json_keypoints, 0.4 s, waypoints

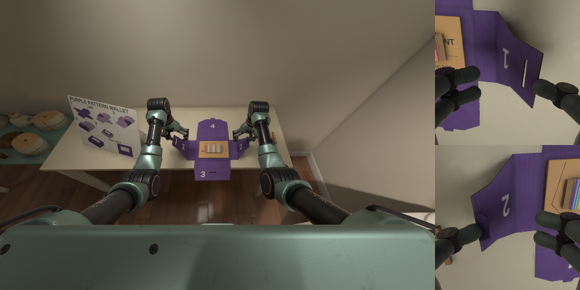R 589 -146 96, 0 12 -99, -1 99 12, 54, tips 0 -36 134, 12 35 135, -12 35 135. L 582 213 119, 0 -11 -99, -1 99 -11, 53, tips 0 35 133, 12 -35 135, -12 -35 135. Base. Head 0 57. Camera 124 0 766, 54 0 -84, 0 -100 0
{"right": {"points": [587.9, -160.7, 215.4, 588.9, -182.7, 91.8, 588.1, -109.6, 100.7], "thumb": [0.0, -35.7, 133.6], "index": [11.5, 35.0, 134.7], "middle": [-11.5, 34.9, 134.7]}, "left": {"points": [581.4, 226.7, 237.9, 581.4, 249.3, 114.5, 582.4, 176.6, 122.8], "thumb": [0.0, 35.2, 133.2], "index": [11.5, -35.1, 134.7], "middle": [-11.5, -35.1, 134.7]}, "base": [0.0, 0.0, 0.000], "head": [-0.001, 0.993]}

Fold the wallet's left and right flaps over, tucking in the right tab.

{"right": {"points": [590.0, -219.1, 193.5, 590.1, -229.2, 68.4, 589.4, -157.6, 84.1], "thumb": [0.0, -35.6, 133.6], "index": [11.5, 35.2, 134.8], "middle": [-11.5, 35.1, 134.8]}, "left": {"points": [581.3, 293.4, 209.3, 581.2, 304.2, 84.2, 582.1, 232.1, 99.7], "thumb": [0.0, 35.7, 133.3], "index": [11.5, -34.7, 134.9], "middle": [-11.5, -34.7, 134.9]}, "base": [-0.1, 0.1, 0.000]}
